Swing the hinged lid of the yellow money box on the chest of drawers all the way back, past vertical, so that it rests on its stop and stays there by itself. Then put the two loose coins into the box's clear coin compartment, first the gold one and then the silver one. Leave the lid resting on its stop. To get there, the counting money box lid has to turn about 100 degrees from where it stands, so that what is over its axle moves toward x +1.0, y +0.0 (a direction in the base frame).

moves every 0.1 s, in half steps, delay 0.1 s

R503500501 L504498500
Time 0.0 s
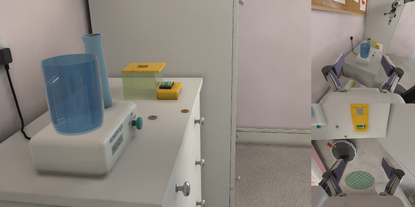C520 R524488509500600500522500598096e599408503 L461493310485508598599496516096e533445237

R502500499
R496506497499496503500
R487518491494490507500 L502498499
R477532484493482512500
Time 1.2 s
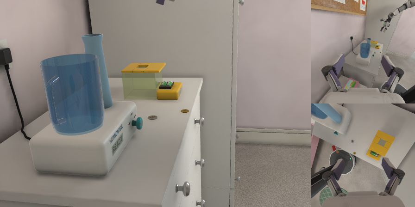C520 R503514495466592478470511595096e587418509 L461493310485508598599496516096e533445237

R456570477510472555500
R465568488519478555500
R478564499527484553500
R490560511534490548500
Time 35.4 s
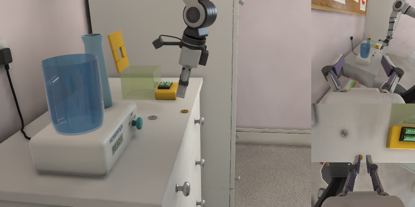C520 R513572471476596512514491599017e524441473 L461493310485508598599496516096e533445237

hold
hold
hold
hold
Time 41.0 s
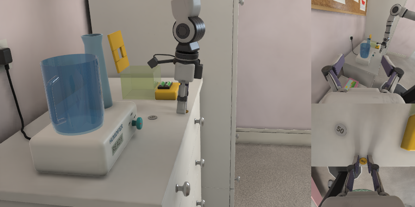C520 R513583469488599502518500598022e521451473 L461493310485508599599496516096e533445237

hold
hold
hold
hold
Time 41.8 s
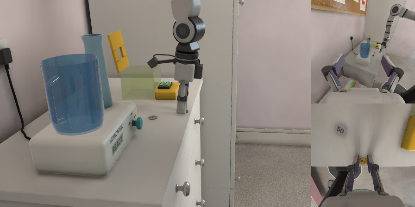C520 R513583469488599502518500598022e521451473 L461493310485508599599496516096e533445237

hold
hold
R502492504
R502474504
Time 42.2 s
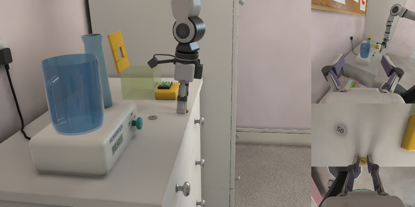C520 R513583469488599502518500598022e521451473 L461493310485508599599496516096e533445237

R501446506507498501500
R500422509514494502500
R495406513522492501500
R490398520529492500500
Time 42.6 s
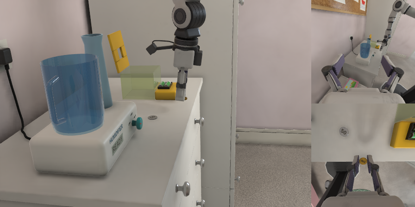C520 R512571470487599508516494599022e524441472 L461493310485508599599496516096e533446237

R483402534530496497500
R475410549526502499500
R463434568515514499500
R456454585507522501500
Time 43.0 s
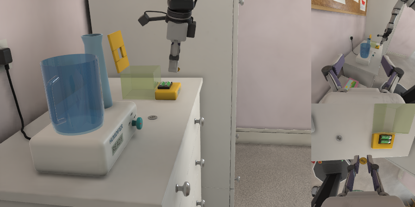C520 R508552478487596526515476596021e530424466 L461493309485508599599496516096e533445237

R449474594498528501500
R448484595492530502500
R447492594482530504500
R447498589479526508500
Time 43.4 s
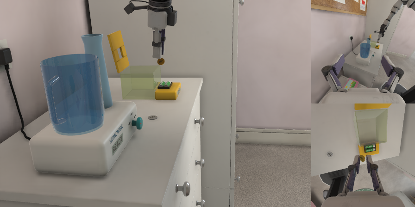C520 R497547496492597525533479592019e537423478 L461493310485508598599496516096e533445237

R455514579481520507500
R469522556489512505500
hold
R497504508
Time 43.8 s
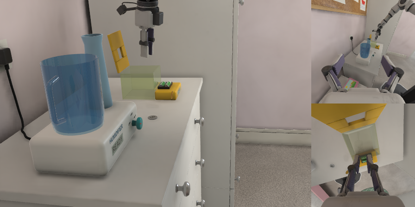C520 R489549510491599514545491589019e540432490 L461493310484508598599496516096e533446236

hold
R504498498500500500500
hold
hold
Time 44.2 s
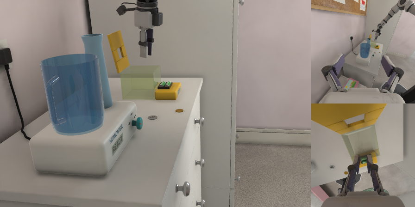C520 R489549510491599514545491589019e540433491 L461493310485508599599496516096e533446236

hold
hold
hold
hold
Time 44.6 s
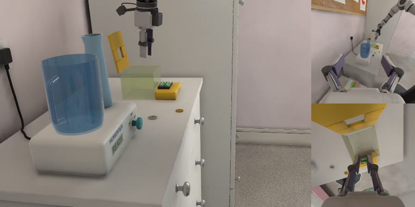C520 R489549510491599514545491589019e540433490 L461493310485508598599496516096e533446237

hold
hold
hold
hold
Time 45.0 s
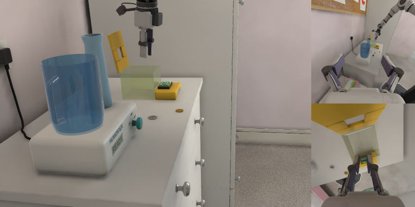C520 R489549510491599514545491589019e540433490 L461493310485508598599496516096e533446236

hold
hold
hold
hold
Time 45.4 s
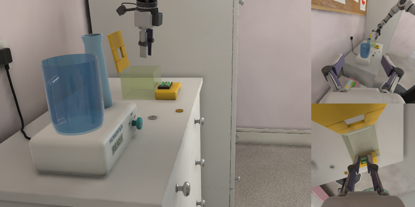C520 R489549510491599514545491589019e540433490 L461493310485508598599496516096e533446236

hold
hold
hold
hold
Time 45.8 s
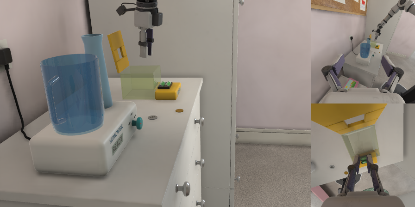C520 R489549510491599514545491589019e540433490 L461493310485508598599496516096e533446236

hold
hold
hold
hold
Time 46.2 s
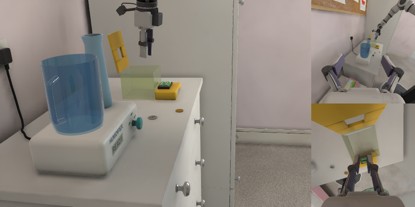C520 R489549510491599514545491589019e540433490 L461493310485508598599496516096e533446236

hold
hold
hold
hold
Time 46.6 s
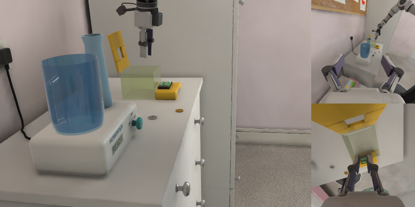C520 R489549510491599514545491589019e540433490 L461493310485508598599496516096e533446236

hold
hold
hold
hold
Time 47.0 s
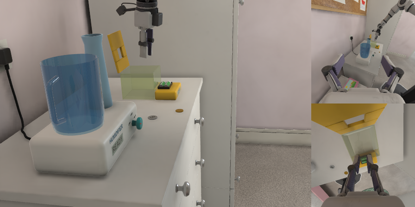C520 R489549510491599514545491589019e540433490 L461493310485508598599496516096e533446236

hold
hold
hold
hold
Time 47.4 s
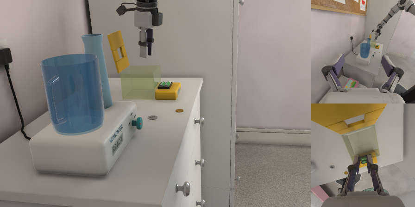C520 R489549510491599514545491589019e540433490 L461493310485508598599496516096e533446236

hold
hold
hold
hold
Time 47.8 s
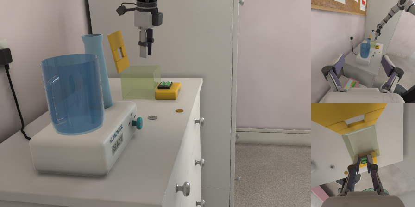C520 R489549510491599514545491589019e540433490 L461493310485508598599496516096e533446236

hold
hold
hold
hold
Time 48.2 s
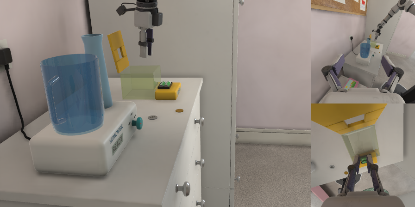C520 R489549510491599514545491589019e540433490 L461493310485508598599496516096e533446236

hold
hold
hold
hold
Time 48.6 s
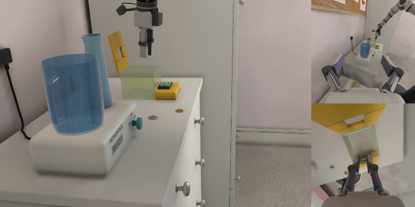C520 R489549510491599514545491589019e540433490 L461493310485508598599496516096e533446236

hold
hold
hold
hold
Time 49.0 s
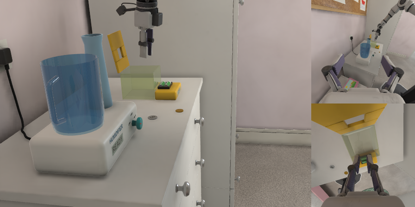C520 R489549510491599514545491589019e540433490 L461493310485508598599496516096e533446236

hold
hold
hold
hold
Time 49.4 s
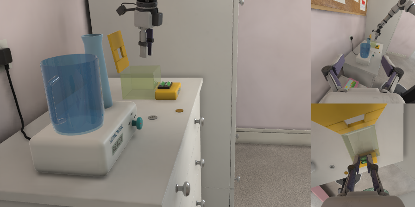C520 R489549510491599514545491589019e540433490 L461493310485508598599496516096e533446236

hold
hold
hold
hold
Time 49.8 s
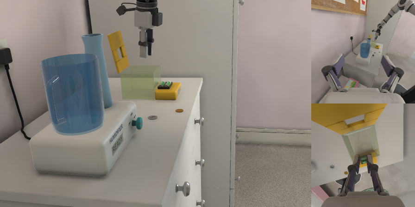C520 R489549510491599514545491589019e540433490 L461493310485508598599496516096e533446236

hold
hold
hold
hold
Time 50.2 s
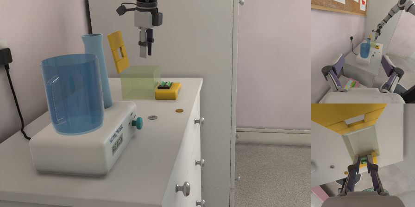C520 R489549510491599514545491589019e540433490 L461493310485508598599496516096e533446236

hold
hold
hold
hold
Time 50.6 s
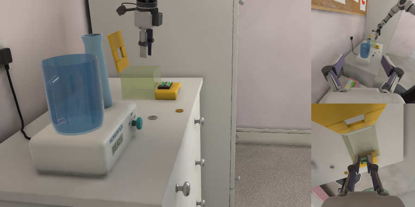C520 R489549510491599514545491589019e540433490 L461493310485508598599496516096e533446236

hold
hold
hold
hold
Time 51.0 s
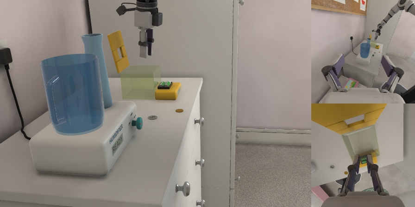C520 R489549510491599514545491589019e540433490 L461493310485508598599496516096e533446236

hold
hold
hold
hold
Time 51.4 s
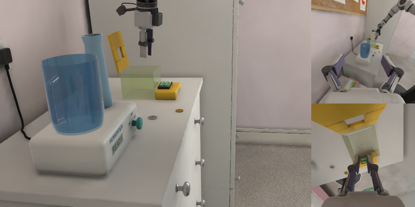C520 R489549510491599514545491589019e540433490 L461493310485508598599496516096e533446236

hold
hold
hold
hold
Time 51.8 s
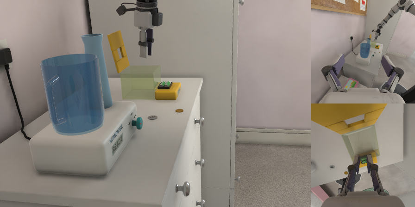C520 R489549510491599514545491589019e540433490 L461493310485508598599496516096e533446236

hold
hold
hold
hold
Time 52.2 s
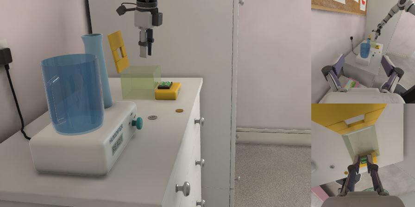C520 R489549510491599514545491589019e540433490 L461493310485508598599496516096e533446236

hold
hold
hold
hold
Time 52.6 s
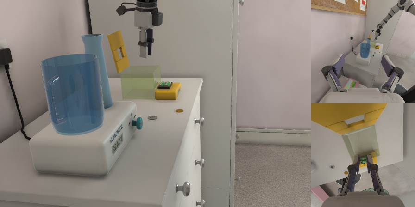C520 R489549510491599514545491589019e540433490 L461493310485508598599496516096e533446236

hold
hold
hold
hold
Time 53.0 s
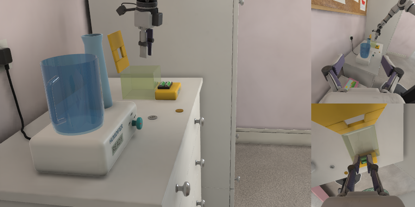C520 R489549510491599514545491589019e540433490 L461493310485508598599496516096e533446236

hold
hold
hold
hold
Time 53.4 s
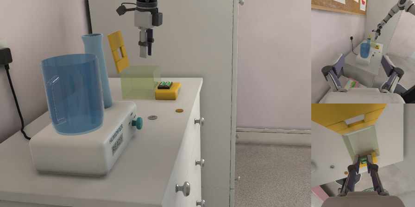C520 R489549510491599514545491589019e540433490 L461493310485508598599496516096e533446236

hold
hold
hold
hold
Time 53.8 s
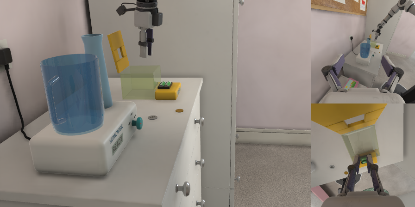C520 R489549510491599514545491589019e540433490 L461493310485508598599496516096e533446236

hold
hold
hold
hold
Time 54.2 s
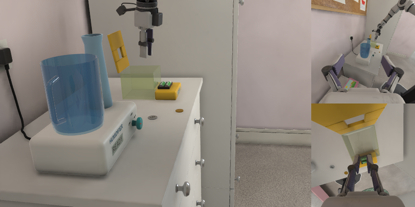C520 R489549510491599514545491589019e540433490 L461493310485508598599496516096e533446236

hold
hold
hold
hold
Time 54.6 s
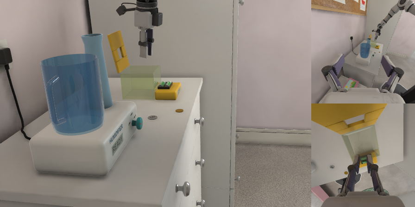C520 R489549510491599514545491589019e540433490 L461493310485508598599496516096e533446236

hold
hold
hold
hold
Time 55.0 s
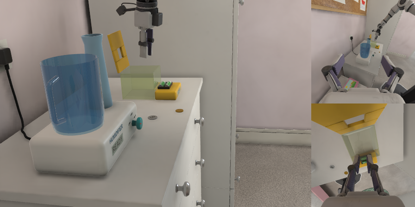C520 R489549510491599514545491589019e540433490 L461493310485508598599496516096e533446236

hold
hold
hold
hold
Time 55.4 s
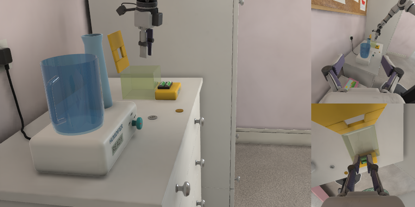C520 R489549510491599514545491589019e540433490 L461493310485508598599496516096e533446236

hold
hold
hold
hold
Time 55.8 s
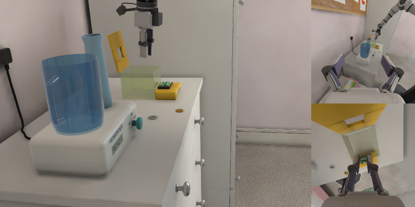C520 R489549510491599514545491589019e540433490 L461493310485508598599496516096e533446236

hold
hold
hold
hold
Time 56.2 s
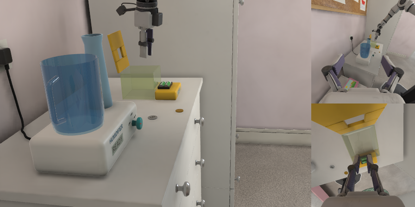C520 R489549510491599514545491589019e540433490 L461493310485508598599496516096e533446236

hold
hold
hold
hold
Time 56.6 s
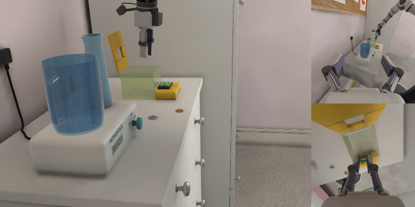C520 R489549510491599514545491589019e540433490 L461493310485508598599496516096e533446236

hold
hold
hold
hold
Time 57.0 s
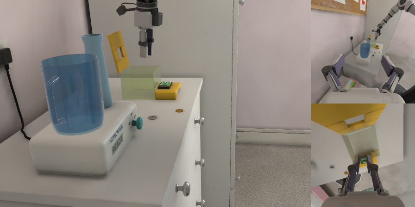C520 R489549510491599514545491589019e540433490 L461493310485508598599496516096e533446236

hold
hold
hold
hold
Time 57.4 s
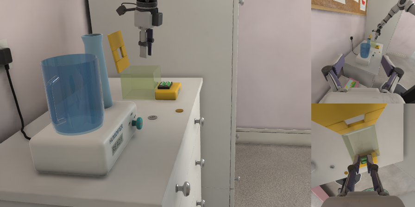C520 R489549510491599514545491589019e540433490 L461493310485508598599496516096e533446236

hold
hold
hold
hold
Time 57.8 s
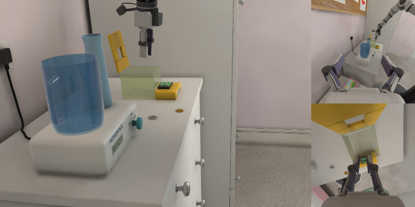C520 R489549510491599514545491589019e540433490 L461493310485508598599496516096e533446236

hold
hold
R511498490504498500503
R518498476511496499507
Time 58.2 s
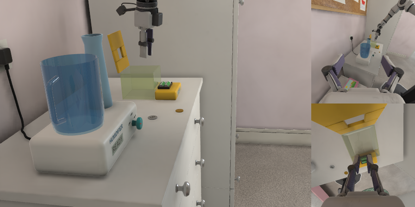C520 R489549510491599514545491589019e540433490 L461493310485508598599496516096e533446236

R530498455515494499500
R539500437517492499507
R547500421514488502500
R550506413508488507505
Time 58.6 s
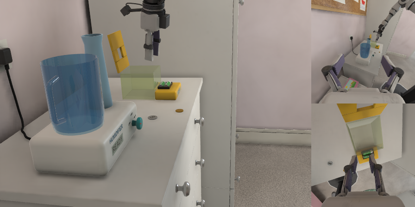C520 R495549500491597525540481590033e538428484 L461493310485508599599496516096e533446237

R551518412497492508500
R552536414488494508500
R548558422478500506500
R542574434471506505500
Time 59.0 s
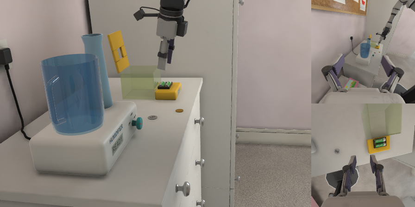C520 R504554482484596522536485592038e533425474 L461493310485508599599496516096e533445237

R533578449471506500500
R526570461479504497500
R517554474489502494500
R510536484494500496500
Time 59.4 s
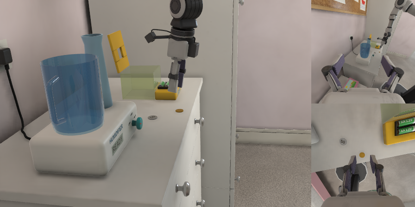C520 R510569472485599507539499592038e527436474 L461493310485508598599496516096e533445237

R506516493497498499500
R504506500
R504500503500500500500
hold
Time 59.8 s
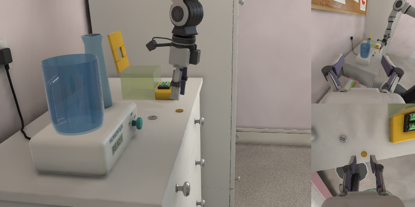C520 R511572470487599505538500592038e524440472 L461493310485508598599496516096e533446236

hold
hold
hold
hold
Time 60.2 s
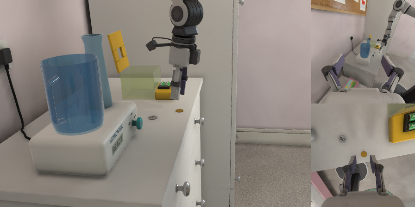C520 R511572470487599506538500592038e524440472 L461493310485508599599496516096e533446237

hold
hold
hold
hold
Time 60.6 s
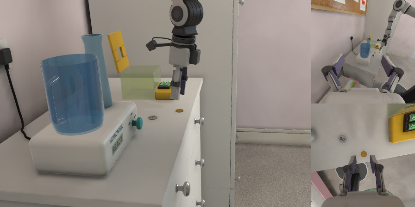C520 R511572470487599506538500592038e524440472 L461493310485508598599496516096e533445237

hold
hold
hold
hold
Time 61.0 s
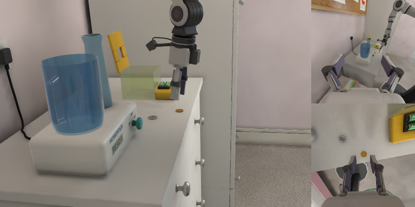C520 R511572470487599506538500592038e524440472 L461493310485508598599496516096e533446237

hold
hold
hold
R501502502
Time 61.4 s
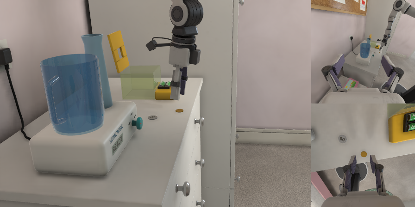C520 R511572470487599506538500592038e524440472 L461493310485508598599496516096e533446237

R499514503
R498526505
R496540506
R494546507
